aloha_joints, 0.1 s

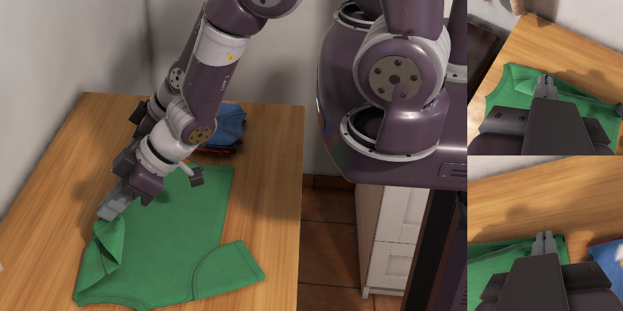R joints -20 24 94 37 -124 14 142, 507 -77 841, 58 -1 -82, -2 -100 0, 5. L joints -16 8 96 56 48 -25 -23, 485 145 886, 64 15 -75, 23 -97 0, 3. Torso joints 789. Base. Camera 196 883 1555, 9 -80 -59, -99 -11 0
[-0.271, 0.138, 1.679, 0.974, 0.845, -0.437, -0.402, 0.04, -0.346, 0.416, 1.637, 0.644, -2.164, 0.251, 2.481, 0.06, 0.789, 0.000, 0.000, 0.000]

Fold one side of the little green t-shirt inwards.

[-0.328, 0.169, 1.684, 1.013, 0.839, -0.578, -0.288, 0.00, -0.369, 0.399, 1.676, 0.681, -2.411, 0.372, 2.749, 0.08, 0.787, 0.000, 0.000, 0.000]
